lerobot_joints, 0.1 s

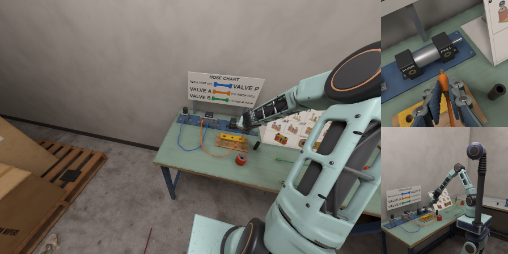R joints 24 35 29 118 -116 25 -62, 631 -45 145, 63 -17 -76, -24 -97 1, 14. Torso joints 427. Base. Head 14 45. Camera -1 154 716, 69 17 -70, 25 -97 0
{"j1.pos": 23.9, "j2.pos": 35.0, "j3.pos": 28.9, "j4.pos": 117.6, "j5.pos": -116.0, "j6.pos": 24.7, "j7.pos": -62.0, "grip.pos": 10, "t1.pos": 427.0, "forward.pos": 0.0, "left.pos": 0.0, "turn_left.pos": 0.0, "pan.pos": 14.2, "tilt.pos": 44.7}

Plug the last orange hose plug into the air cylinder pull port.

{"j1.pos": 32.0, "j2.pos": 40.0, "j3.pos": 30.1, "j4.pos": 112.9, "j5.pos": -130.6, "j6.pos": 16.2, "j7.pos": -63.7, "grip.pos": 0, "t1.pos": 426.9, "forward.pos": 0.1, "left.pos": 0.0, "turn_left.pos": 0.0, "pan.pos": 14.1, "tilt.pos": 44.7}
